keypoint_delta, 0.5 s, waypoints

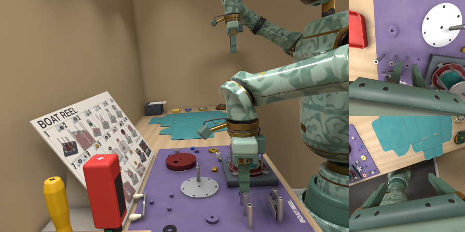R 276 -12 1112, 0 100 0, 19 0 98, 110. L 133 292 479, 0 100 0, 18 0 98, 25. Base. Camera 358, -2 24 97, 100 10 0

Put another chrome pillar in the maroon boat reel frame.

R500500500 L500507499495500478504500527 B500500500
